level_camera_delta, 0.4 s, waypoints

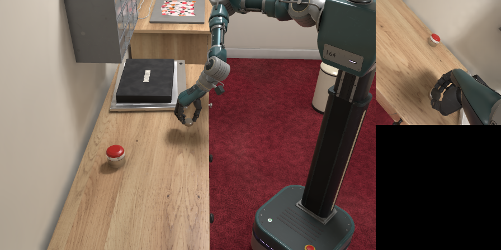R 2 853 1159, -1 100 -1, -97 -1 -22, 25, tips 15 26 124, 21 68 126, 4 65 125, -12 60 122, -27 62 109. Camera 911, 0 60 80, 100 0 0

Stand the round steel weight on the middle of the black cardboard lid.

R477463540500500500485t502520494i499486496m501494498r500500500l500500500
